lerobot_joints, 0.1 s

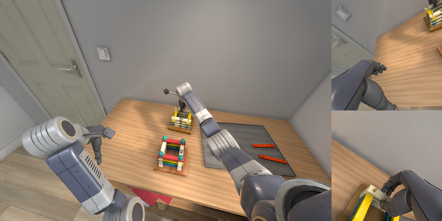R joints 15 65 -34 42 8 -72 40, 728 -289 95, 0 0 -100, 86 -52 0, 14, tips 15 32 124, 24 61 125, 7 61 125, -11 43 56, -22 42 51. L joints -39 45 36 120 -25 -116 -23, 456 143 203, 0 0 -100, -99 12 0, 96, tips 15 12 123, 21 -106 124, 4 -106 125, -13 -107 122, -28 -104 102. Torso joints 534. Base. Camera 117 -22 625, 75 -19 -64, -24 -97 0
{"right_j1.pos": 15.0, "right_j2.pos": 64.9, "right_j3.pos": -34.0, "right_j4.pos": 42.0, "right_j5.pos": 7.6, "right_j6.pos": -71.7, "right_j7.pos": 40.2, "right_grip.pos": 15, "right_thumb_x.pos": 15.2, "right_thumb_y.pos": 31.9, "right_thumb_z.pos": 124.3, "right_index_x.pos": 24.1, "right_index_y.pos": 61.1, "right_index_z.pos": 125.5, "right_middle_x.pos": 6.9, "right_middle_y.pos": 61.3, "right_middle_z.pos": 124.8, "right_ring_x.pos": -10.5, "right_ring_y.pos": 42.9, "right_ring_z.pos": 56.2, "right_little_x.pos": -22.1, "right_little_y.pos": 41.8, "right_little_z.pos": 51.0, "left_j1.pos": -39.3, "left_j2.pos": 45.1, "left_j3.pos": 36.1, "left_j4.pos": 119.7, "left_j5.pos": -25.3, "left_j6.pos": -115.8, "left_j7.pos": -23.3, "left_grip.pos": 100, "left_thumb_x.pos": 15.1, "left_thumb_y.pos": 12.0, "left_thumb_z.pos": 123.1, "left_index_x.pos": 21.1, "left_index_y.pos": -105.7, "left_index_z.pos": 124.2, "left_middle_x.pos": 4.0, "left_middle_y.pos": -106.2, "left_middle_z.pos": 125.3, "left_ring_x.pos": -12.5, "left_ring_y.pos": -106.9, "left_ring_z.pos": 121.5, "left_little_x.pos": -28.1, "left_little_y.pos": -104.4, "left_little_z.pos": 102.2, "t1.pos": 533.5, "forward.pos": 0.0, "left.pos": 0.0, "turn_left.pos": 0.0}

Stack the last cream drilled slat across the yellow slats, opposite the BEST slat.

{"right_j1.pos": 15.0, "right_j2.pos": 64.9, "right_j3.pos": -34.0, "right_j4.pos": 42.0, "right_j5.pos": 7.6, "right_j6.pos": -71.7, "right_j7.pos": 40.1, "right_grip.pos": 19, "right_thumb_x.pos": 15.2, "right_thumb_y.pos": 29.4, "right_thumb_z.pos": 124.3, "right_index_x.pos": 24.6, "right_index_y.pos": 63.6, "right_index_z.pos": 125.5, "right_middle_x.pos": 6.8, "right_middle_y.pos": 63.8, "right_middle_z.pos": 124.8, "right_ring_x.pos": -10.3, "right_ring_y.pos": 42.8, "right_ring_z.pos": 56.0, "right_little_x.pos": -21.4, "right_little_y.pos": 40.9, "right_little_z.pos": 51.8, "left_j1.pos": -39.3, "left_j2.pos": 45.1, "left_j3.pos": 36.1, "left_j4.pos": 119.7, "left_j5.pos": -25.3, "left_j6.pos": -115.8, "left_j7.pos": -23.3, "left_grip.pos": 100, "left_thumb_x.pos": 15.1, "left_thumb_y.pos": 12.0, "left_thumb_z.pos": 123.1, "left_index_x.pos": 21.1, "left_index_y.pos": -105.7, "left_index_z.pos": 124.2, "left_middle_x.pos": 4.0, "left_middle_y.pos": -106.2, "left_middle_z.pos": 125.3, "left_ring_x.pos": -12.5, "left_ring_y.pos": -106.9, "left_ring_z.pos": 121.5, "left_little_x.pos": -28.1, "left_little_y.pos": -104.4, "left_little_z.pos": 102.2, "t1.pos": 533.5, "forward.pos": -0.1, "left.pos": -0.2, "turn_left.pos": 0.0}
